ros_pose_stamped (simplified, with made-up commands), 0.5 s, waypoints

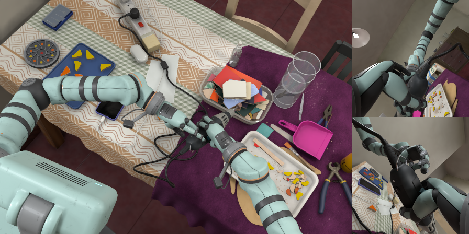R 555 -31 180, 22 60 -77, 21 74 64, 19, tips 14 19 102, 17 53 106, 2 49 104. L 502 -30 219, 17 -66 -73, -5 73 -68, 45, tips 13 0 104, 13 -78 105, 5 -37 62. Base. Camera 126 -202 1155, 38 23 -90, 63 -77 7
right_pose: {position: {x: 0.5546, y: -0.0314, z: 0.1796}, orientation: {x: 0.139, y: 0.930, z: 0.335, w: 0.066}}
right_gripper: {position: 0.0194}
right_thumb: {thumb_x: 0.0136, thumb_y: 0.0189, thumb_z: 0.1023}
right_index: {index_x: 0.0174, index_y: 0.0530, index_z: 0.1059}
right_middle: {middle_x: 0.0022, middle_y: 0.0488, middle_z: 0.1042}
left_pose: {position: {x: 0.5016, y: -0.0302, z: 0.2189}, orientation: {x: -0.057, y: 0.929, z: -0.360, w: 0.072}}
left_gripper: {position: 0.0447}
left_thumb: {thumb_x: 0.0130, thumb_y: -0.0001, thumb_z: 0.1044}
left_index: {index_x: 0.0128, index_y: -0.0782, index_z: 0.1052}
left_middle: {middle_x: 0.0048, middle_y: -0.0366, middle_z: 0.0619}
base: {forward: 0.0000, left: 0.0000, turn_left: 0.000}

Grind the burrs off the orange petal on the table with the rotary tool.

right_pose: {position: {x: 0.5545, y: -0.0318, z: 0.1807}, orientation: {x: 0.139, y: 0.930, z: 0.334, w: 0.066}}
right_gripper: {position: 0.0047}
right_thumb: {thumb_x: 0.0137, thumb_y: 0.0283, thumb_z: 0.1006}
right_index: {index_x: 0.0171, index_y: 0.0465, index_z: 0.1041}
right_middle: {middle_x: 0.0030, middle_y: 0.0479, middle_z: 0.1039}
left_pose: {position: {x: 0.5036, y: -0.0366, z: 0.2111}, orientation: {x: -0.057, y: 0.929, z: -0.359, w: 0.073}}
left_gripper: {position: 0.0444}
left_thumb: {thumb_x: 0.0129, thumb_y: 0.0001, thumb_z: 0.1044}
left_index: {index_x: 0.0128, index_y: -0.0784, index_z: 0.1052}
left_middle: {middle_x: 0.0048, middle_y: -0.0367, middle_z: 0.0620}
base: {forward: 0.0000, left: -0.0001, turn_left: 0.000}
